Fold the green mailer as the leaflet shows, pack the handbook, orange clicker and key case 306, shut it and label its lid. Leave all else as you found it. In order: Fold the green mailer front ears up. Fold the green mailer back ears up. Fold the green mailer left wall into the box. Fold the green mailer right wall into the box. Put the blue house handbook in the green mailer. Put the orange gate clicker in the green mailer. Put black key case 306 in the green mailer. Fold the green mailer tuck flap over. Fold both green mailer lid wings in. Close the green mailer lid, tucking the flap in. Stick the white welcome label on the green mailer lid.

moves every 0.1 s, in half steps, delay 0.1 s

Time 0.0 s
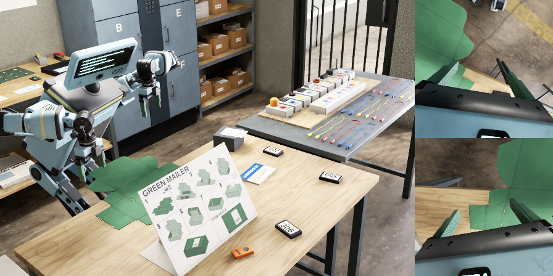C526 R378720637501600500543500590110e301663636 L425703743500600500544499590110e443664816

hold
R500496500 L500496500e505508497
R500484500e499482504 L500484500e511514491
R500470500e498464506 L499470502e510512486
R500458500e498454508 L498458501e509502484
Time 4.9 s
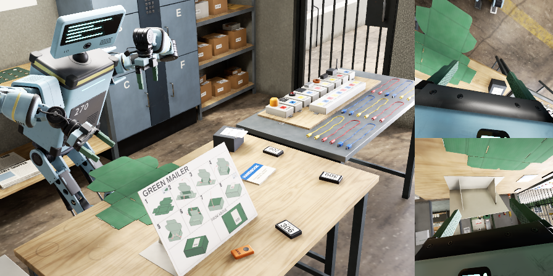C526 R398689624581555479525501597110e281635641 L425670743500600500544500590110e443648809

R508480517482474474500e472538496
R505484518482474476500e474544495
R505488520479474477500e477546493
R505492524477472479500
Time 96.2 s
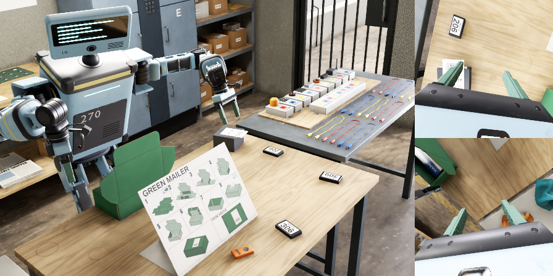C526 R384677564508600501538498407077e314651596 L516707720528593478439500421089e483660807

R501470498e506466514 L500474500e494474498
R500490500501498502500e508474515 L498488499502500501500e495482496
R501508498e508494509 L499506502503500503500e497500495
R501514498501500502500
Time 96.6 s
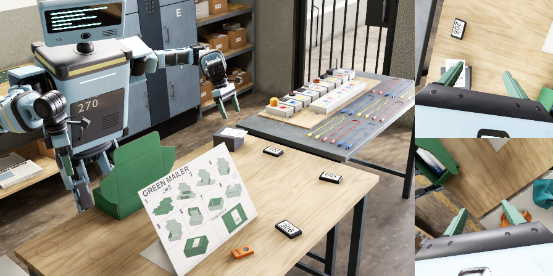C526 R384672564507600502539499408077e316644599 L516702720528594479439500421089e482655807

hold
hold
hold
B500500501
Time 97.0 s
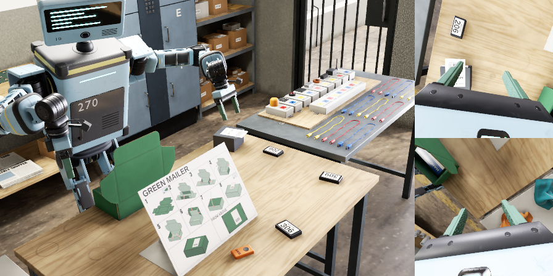C526 R384674564506600503538500408077e317645599 L516703720527594479439500421089e482656806

B501499507
B504498516
B507497526
R502500499 B510497535
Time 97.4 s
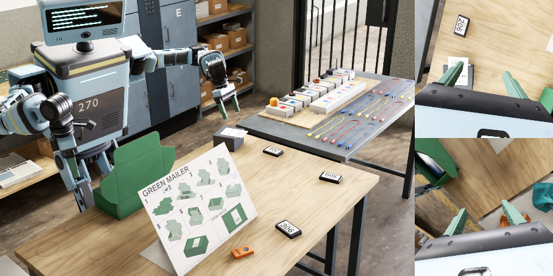C526 R389674564506600503541500409077e320645597 L516703725528594480442500419089e481656808

B513496544
B515495552
B516494559
B518494566
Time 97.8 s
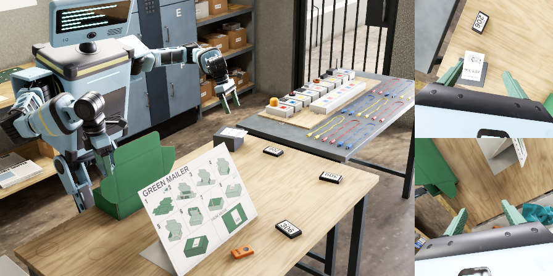C526 R416674565506600504554500416077e340645589 L518703742530594484454500411089e472656819

B520494571
B521494574
B522493577
B522493579
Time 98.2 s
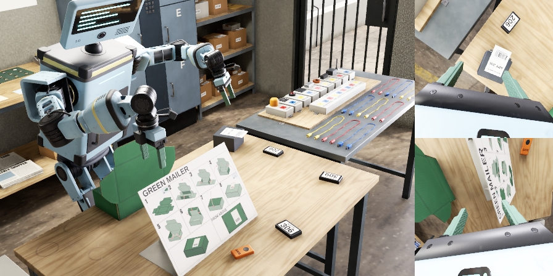C526 R455674573505600505571500430077e375645580 L516703769533594491474500403089e455656833

B522493579
B522493578
B521494576
B520494573
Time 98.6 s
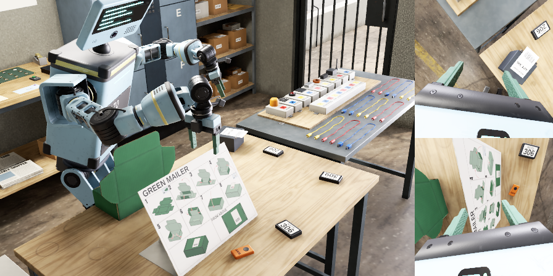C526 R494674592503600506586500449077e415645580 L507703797534594499498500400089e432656845

B519494569
B518494563
B516495556
B513495549
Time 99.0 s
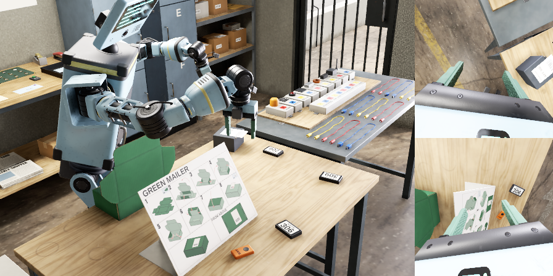C526 R524674616502600506594500467077e450645588 L495703818533594506519500402089e410656850

B511496540
B508497531
B506498522
B503499512
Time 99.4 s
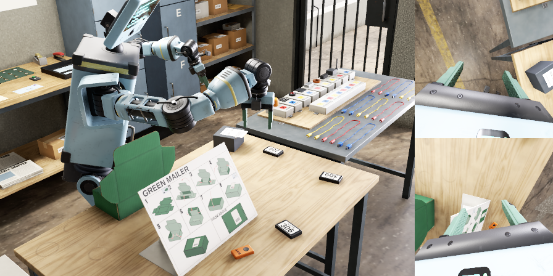C526 R538674631501600506598500478077e469645596 L486703829532594510530500405089e397656851

hold
hold
hold
hold
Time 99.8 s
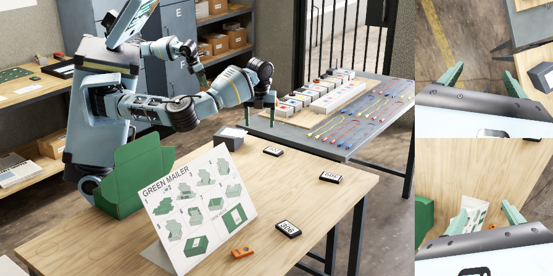C526 R539674633501600506598500479077e472645598 L484703830532594510531500405089e395656851

hold
R491506452500510500500e476492468
R480512405500522500500e456494442
R475514383500526500500e449502438
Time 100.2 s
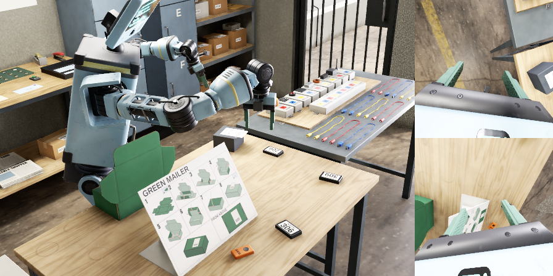C526 R538675626502600506597500474077e470645595 L485703831532594510531500405089e395656851

R477518385500526500500
R478514388500526500500
R478514390500526500500
R476518389498526499500
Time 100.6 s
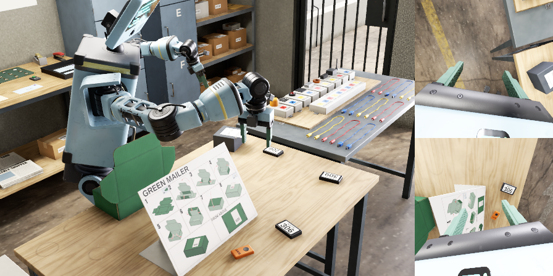C526 R533678601503600506590500456077e460646583 L485703830532594510531500405089e395656851

R476524389498526499500
R477532391500528500500
R479542400500528500500
R479556415498528501500
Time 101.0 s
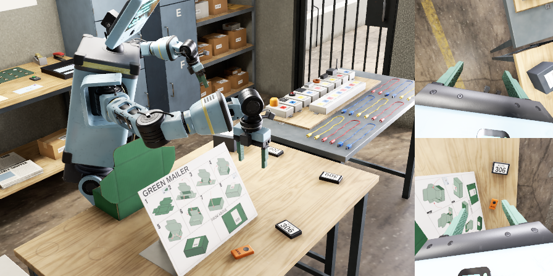C526 R528684577504600506579500438077e451648576 L484703830532594510531500405089e395656851

R479566427498526499500
R481574443498526499500
R486580456500524500500
R487584467500522500500
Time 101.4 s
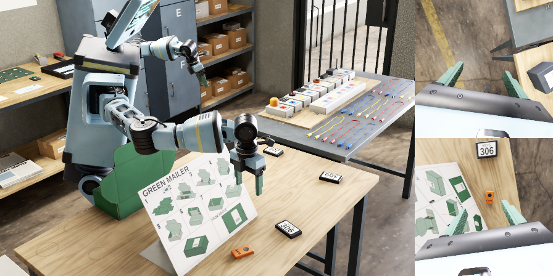C526 R524699562505600504565500424077e445651572 L484703830532594510531500405089e395656851

R487586473500522500500
R486588477498522499500
R487590480499520498500
R489590480501520498500
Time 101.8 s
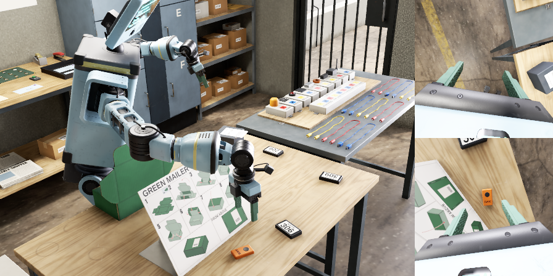C526 R521719557505600503551500414077e443656571 L484703830532594510531500405089e395656851

R489584480500520500500
R493550488
hold
hold
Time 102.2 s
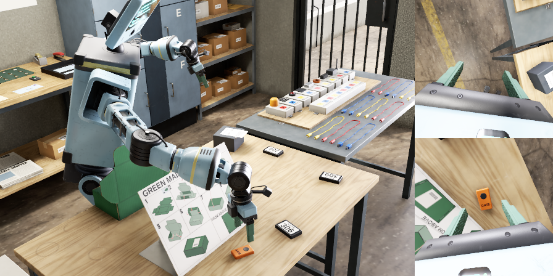C526 R519733553506600503542500409077e443661572 L485703830532594510531500405089e395656851

R501500502
hold
Re502490501
hold
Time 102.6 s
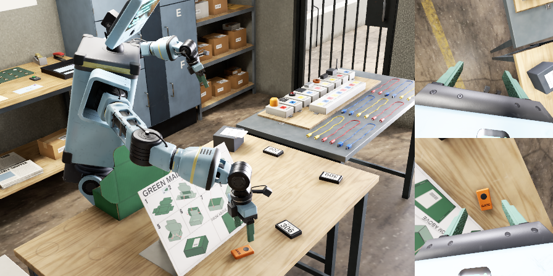C526 R519733554506600503542500409077e443661572 L485703830532594511531500405089e395656851

Re500486500
R498502499500502500500e502482499
Re504482499
hold
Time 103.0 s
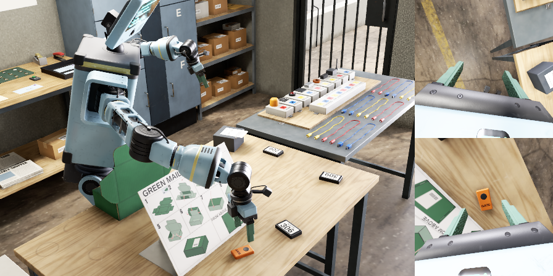C526 R519733554506600503541500409077e444658572 L484703830532594510531500405089e395656851

Re506486502
hold
Re508484502
Re508482502
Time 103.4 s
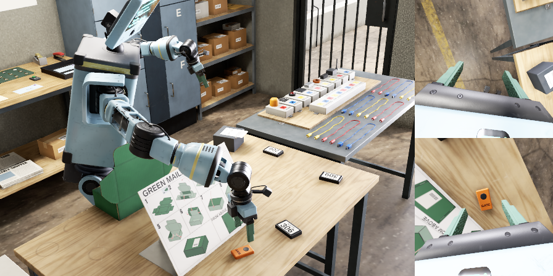C526 R519733554506600503541500409077e445655572 L484703830532594511531500405089e395656851

Re505480504
hold
hold
hold
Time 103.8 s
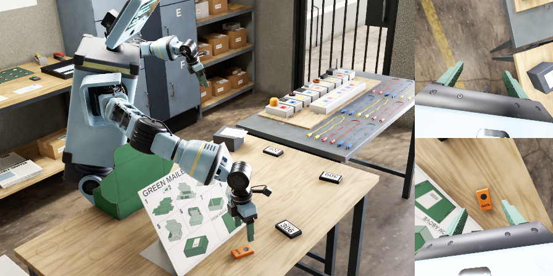C526 R519733554506600503541500409077e446652572 L484703830532594511531500405089e395656851

hold
hold
R497526497500498500494
R495552496501498498488
R495562496
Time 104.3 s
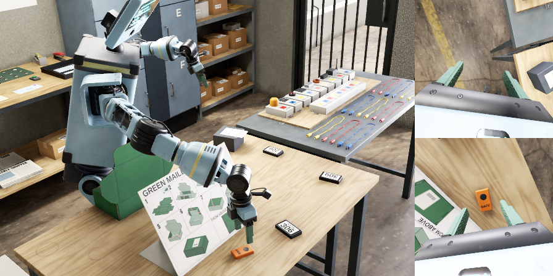C526 R519737553506600503542500409066e446653573 L484703830532594510531500405089e395656851

R495556496
R496544499500498500500
R498530499
R500524500
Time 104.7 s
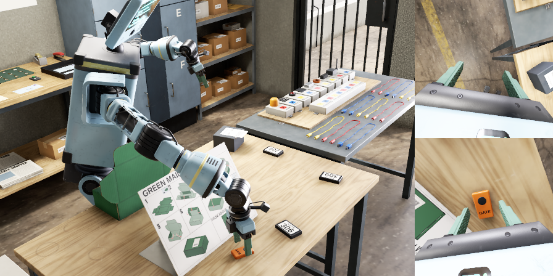C526 R518748553506600503543500410065e449659575 L484703830532594510531500405089e395656851

R500522500
R500514500
hold
hold
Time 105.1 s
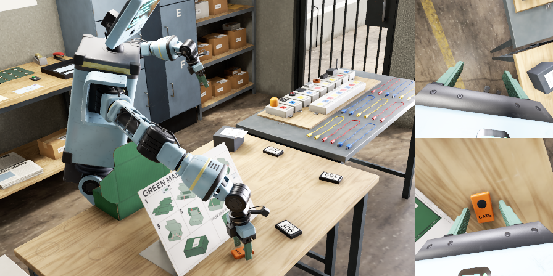C526 R518752553507600503543500410065e451661576 L484703830532594510531500405089e395656851

hold
R500500500500500500494
hold
R500500500500500500494
hold
R500500500500500500494
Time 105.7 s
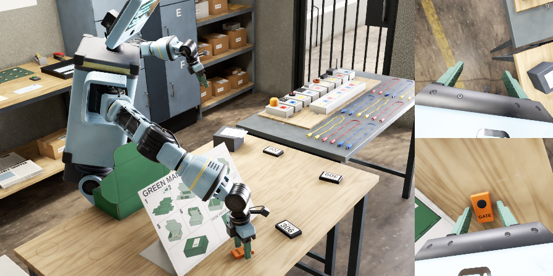C526 R518752553507600503543500410058e451661576 L484703830532594510531500405089e395656851

hold
R500500500500500500494
hold
R500500500500500500494
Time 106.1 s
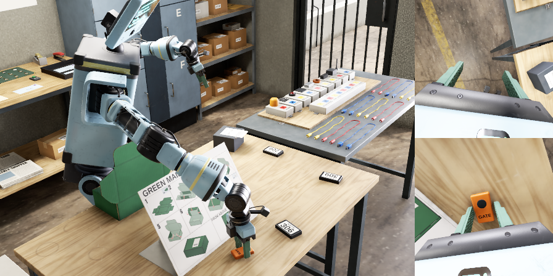C526 R518752553507600503543500410046e451661576 L484703830532594510531500405089e395656851

hold
R500500500500500500494
hold
hold
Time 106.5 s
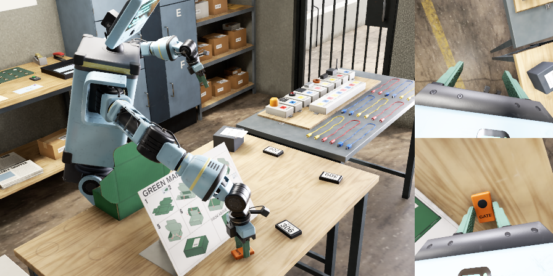C526 R518752553507600503543500410040e451661576 L484703830532594510531500405089e395656851

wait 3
R500488500
R500470500
R500444500
R499422502
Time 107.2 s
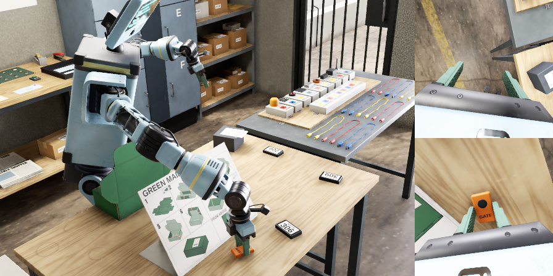C526 R518749553507600503543500410039e449660575 L485703830532594510531500405089e395656851

R499410502
R499408502e476460483
R500428500
R500466500
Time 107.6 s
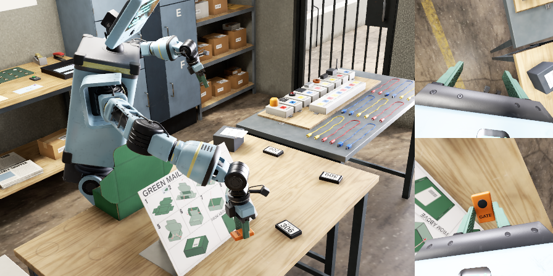C526 R518730553507600503543500410039e443651571 L484703830532594510531500405089e395656851

hold
hold
hold
R498454501
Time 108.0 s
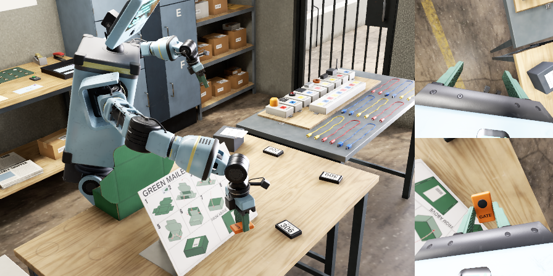C526 R518726553507600503543500410039e442649570 L485703830532594510531500405089e395656851

R497410503
R496390505502502501500
R496394507
R498394506
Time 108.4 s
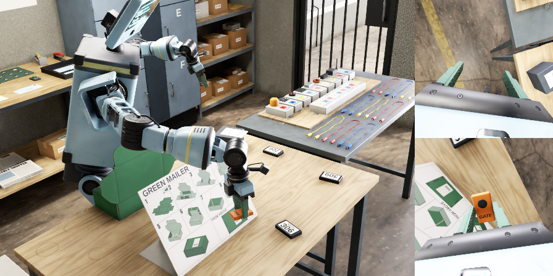C526 R517710553507600503542500409039e438646568 L484703830532594511531500405089e395656851

R498396508500498500500
R498398520500494500500
R498402537499490502500e507470504
R500420565501482502500e505472506
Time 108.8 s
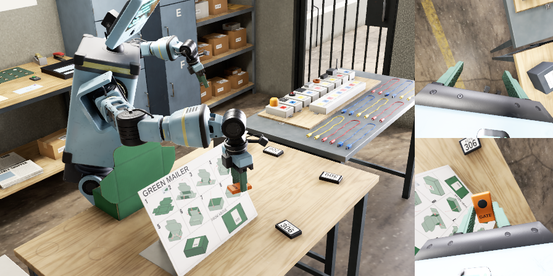C526 R517687556507600503544500410039e437641568 L485703830532594511531500405089e395656851

R503440592502474501500e503482505
R503466613500468500500e507490504
R504484624500464500500e514488508
R505496626502464501500e521488512
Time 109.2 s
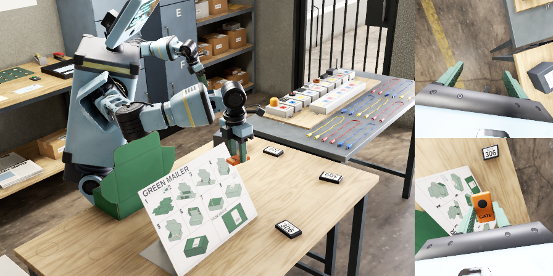C526 R516673574506600504559499419039e438637569 L484703830532594511531500405089e395656851

R505498626502464501500e529486517
R505502626502462501500e535482523
R505500628502462501500
R505498626502464501500
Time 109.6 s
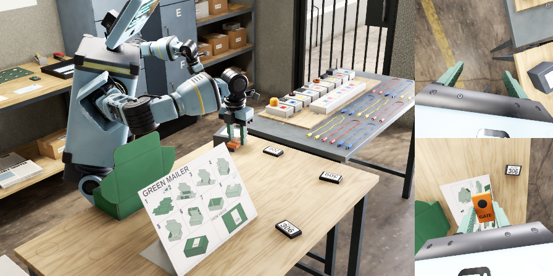C526 R517672602504600505579500439039e444634572 L484703830532594510531500405089e395656851

R503502626502464501500
R505500626502464499500
R503498626501464498500e553474553
R503498626500464500500
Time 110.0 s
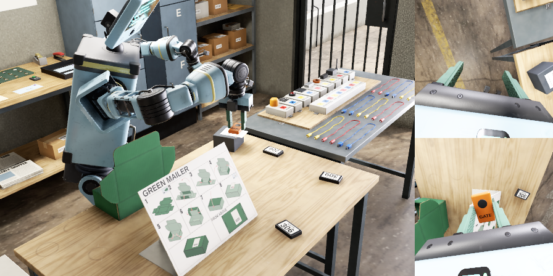C526 R518672630503600507593500464039e454630581 L485703830532594511531500405089e395656851

R503498626500464500500
R505500626502464501500
R506500624502464501500e552484579
R506500624501464498500e549482589
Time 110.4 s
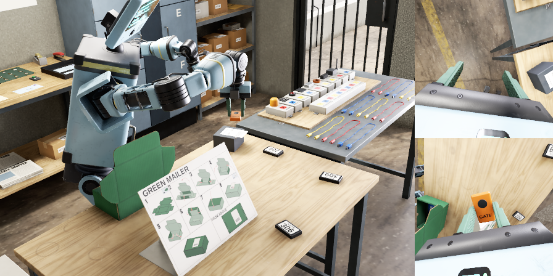C526 R518672658501600507600500491039e467625596 L484703830532594511531500405089e395656851

R504498618501466498500
R500498573500478500500
hold
R501500496
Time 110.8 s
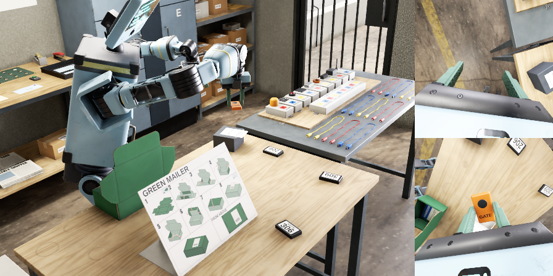C526 R519672681499600506599500514039e476623613 L484703831532594510531500405089e395656851

R501500496
hold
B500500496
B500501490
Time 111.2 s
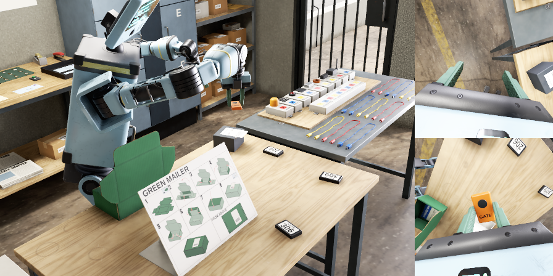C526 R519672681499600507599500514039e476623613 L484703830532594511531500405089e395656851

B501501482
B502501475
B502502467
B502502461
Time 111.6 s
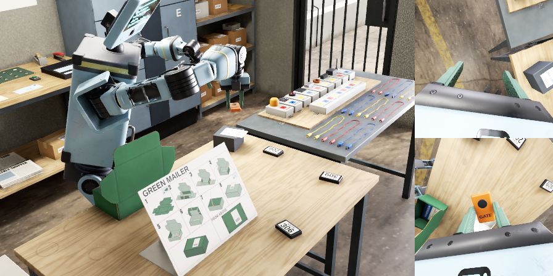C526 R518672675500600507600500509039e472623609 L491703826533594509526500404089e402656851

B502502455
B503502449
B503503442
B503503437
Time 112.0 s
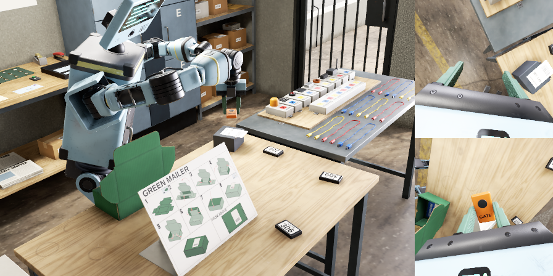C526 R513672658501600507600500495039e459623599 L507703811534594504513500401089e423656848

B503503433
B504504429
B504504425
B504504422
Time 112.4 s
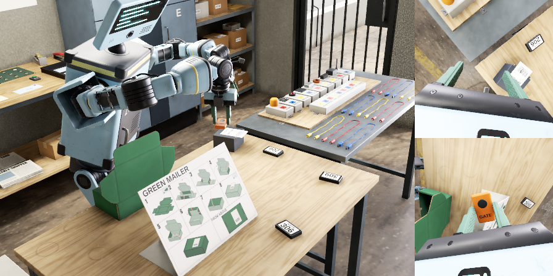C526 R502672635502600506597500475039e437623588 L528703786534594497493500400089e453656840

B505504419
B505504418
B504504418
B504504418
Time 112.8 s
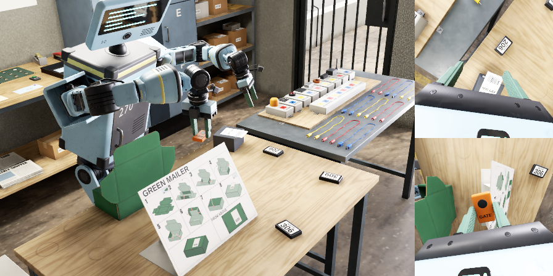C526 R484672610503600506588500452039e409623581 L545703751532594489469500405089e485656821

B505504418
B505504418
B504503420
B504503422
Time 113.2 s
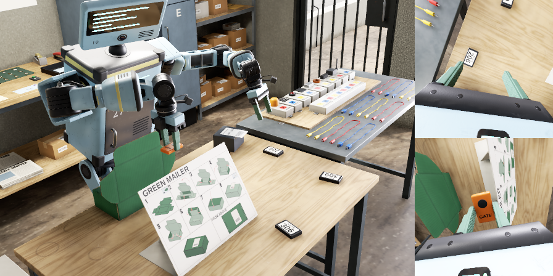C526 R459672591505600505573500432039e379623581 L553703712528594482446500416089e513656794

B504504425
B504504429
R502500501500500500500 B504503434
R500500500 B503503438
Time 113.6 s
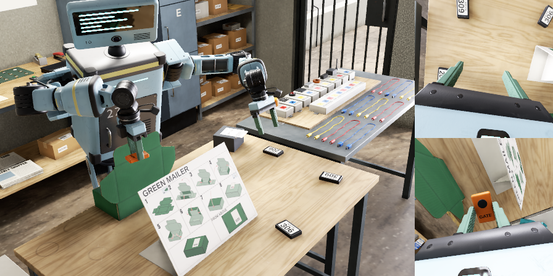C526 R432672579506600504556500417039e352623588 L552703675523594476428500431089e532656765

B503503443
B503502449
B503502455
B502502461
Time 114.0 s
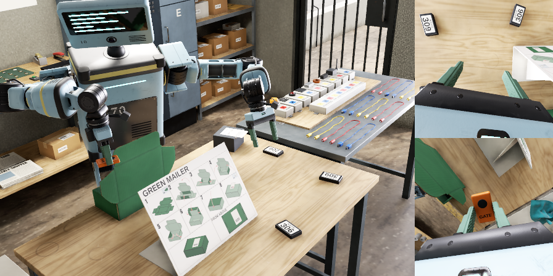C526 R410672574507600503540500408039e333623597 L545703647519594472417500444089e541656739

B501502468
B501501475
B501501482
B501501490
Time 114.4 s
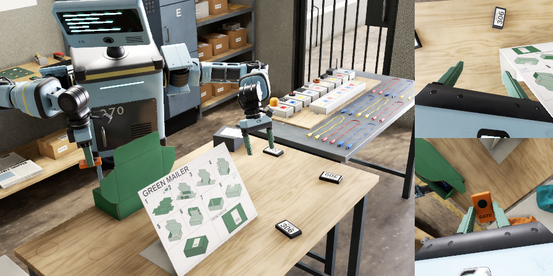C526 R397672573507600502530500405039e323623604 L539703632516594470412500453089e544656724

hold
hold
hold
hold
